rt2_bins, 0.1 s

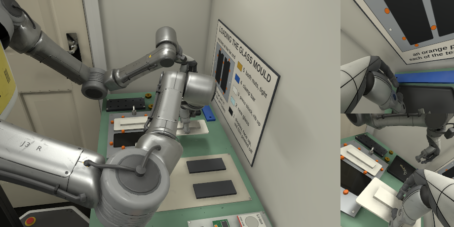R 619 60 77, 1 -1 -100, 6 100 -1, 12, tips 16 31 122, 18 70 123, 7 48 68, -11 47 60. L 685 338 86, 0 -1 -100, -82 -57 0, 5, tips 17 -35 122, 19 -66 124, 7 -46 80, -11 -43 71. Base. Camera 457 -594 611, 14 80 -58, 99 -15 2

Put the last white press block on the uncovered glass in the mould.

0 109 133 128 128 129 129 255 128 128 128 128 128 128 128 128 128 128 128 128 128 128 128 128 128 128 243 128 128 128 128 128 128 128 128 128 128 128 128 128 128 128
